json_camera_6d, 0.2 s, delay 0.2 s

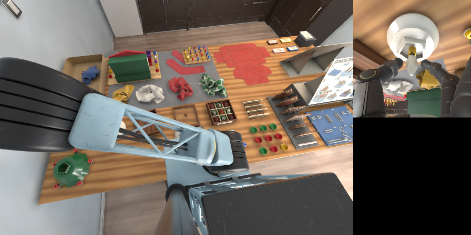R -445 49 838, 15 10 98, -92 -34 17, 41, tips 0 -33 176, 30 124 158, 0 31 178, -30 124 157. Base. Camera 1655, 0 -43 -90
{"arm": {"position": [-0.445, 0.049, 0.838], "rotation": [-0.353, 0.934, -0.046, -0.924, -0.341, 0.174], "gripper": 0.041, "thumb": [0.000, -0.033, 0.176], "index": [0.030, 0.124, 0.158], "middle": [0.000, 0.031, 0.178], "ring": [-0.030, 0.124, 0.157]}, "base": [0.000, 0.000, 0.000]}

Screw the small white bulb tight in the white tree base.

{"arm": {"position": [-0.443, 0.047, 0.836], "rotation": [0.112, 0.964, -0.242, -0.993, 0.102, -0.051], "gripper": 0.041, "thumb": [0.000, -0.033, 0.176], "index": [0.030, 0.126, 0.156], "middle": [0.000, 0.031, 0.178], "ring": [-0.030, 0.124, 0.157]}, "base": [0.000, 0.000, 0.000]}
